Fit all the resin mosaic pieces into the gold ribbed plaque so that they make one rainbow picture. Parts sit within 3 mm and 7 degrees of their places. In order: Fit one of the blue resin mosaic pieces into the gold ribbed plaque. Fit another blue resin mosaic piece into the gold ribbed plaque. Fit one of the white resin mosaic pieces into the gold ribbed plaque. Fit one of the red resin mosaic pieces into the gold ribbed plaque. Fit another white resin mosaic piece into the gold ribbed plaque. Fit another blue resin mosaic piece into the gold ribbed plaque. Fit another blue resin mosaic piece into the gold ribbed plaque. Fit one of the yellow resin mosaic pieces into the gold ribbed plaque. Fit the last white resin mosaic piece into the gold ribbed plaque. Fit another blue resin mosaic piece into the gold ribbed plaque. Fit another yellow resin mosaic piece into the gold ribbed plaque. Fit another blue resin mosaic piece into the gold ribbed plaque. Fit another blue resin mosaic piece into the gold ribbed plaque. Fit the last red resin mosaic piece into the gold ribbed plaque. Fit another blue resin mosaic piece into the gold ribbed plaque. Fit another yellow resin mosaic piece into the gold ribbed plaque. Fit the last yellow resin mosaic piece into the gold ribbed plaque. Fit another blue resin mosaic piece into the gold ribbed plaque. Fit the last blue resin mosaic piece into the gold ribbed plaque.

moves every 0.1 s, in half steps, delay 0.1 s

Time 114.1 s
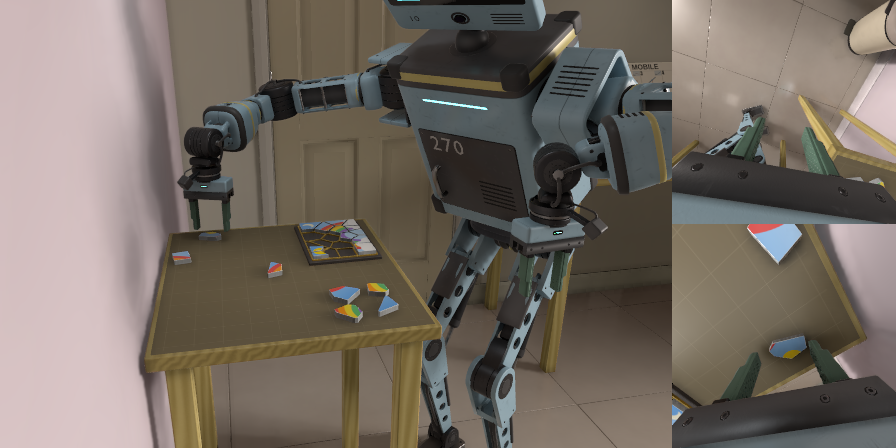C521 R420629583501600499402501518067e459560649 L585615470500600499404499470052e657537457

hold
R502510501502500501500
R500520500
R500522500
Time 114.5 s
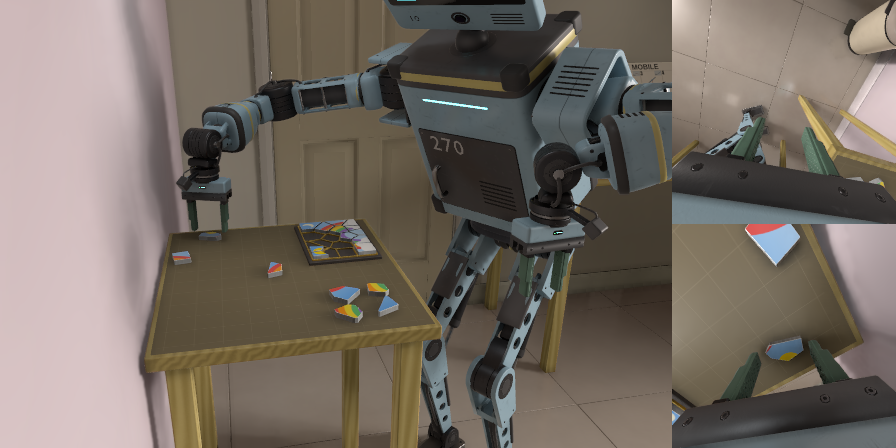C521 R419631583500600499401500517067e459561648 L585615470500600499404499470052e657537457

R500518500
R502510501
R500504500500500500482
R500502500
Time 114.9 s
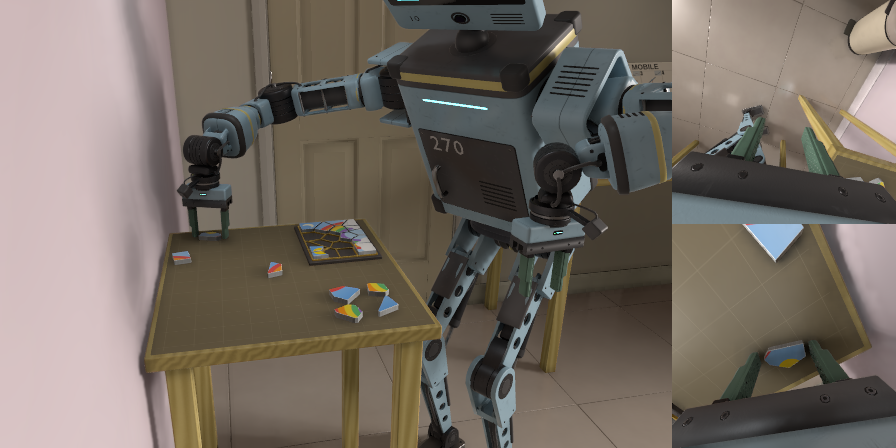C521 R419634583500600500401500517067e459562648 L585615470500600499404499470052e657537457

hold
hold
R500498500
R500490500
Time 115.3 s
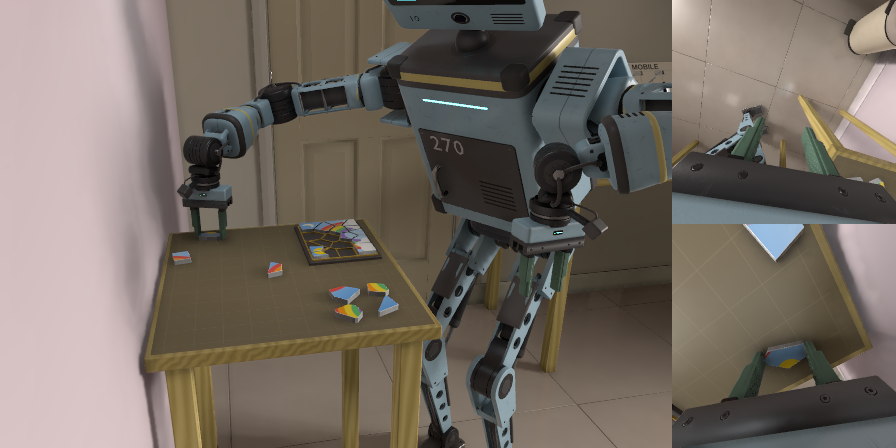C521 R419634583500600500401500517054e459562648 L585615470500600499405499470052e657537457

R502482501500498500500
R512476495500490500500
R528474489500480500500
R548476482501466498500
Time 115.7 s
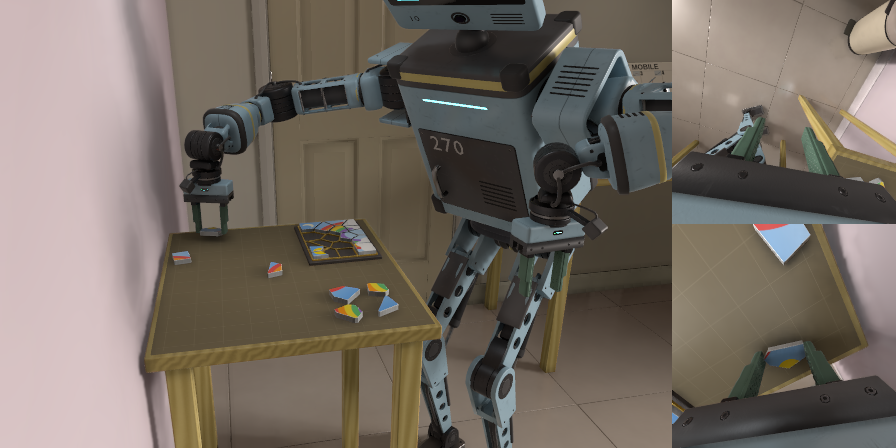C521 R421630582500600500401500512054e459561649 L585615470500600499405499470052e657537457

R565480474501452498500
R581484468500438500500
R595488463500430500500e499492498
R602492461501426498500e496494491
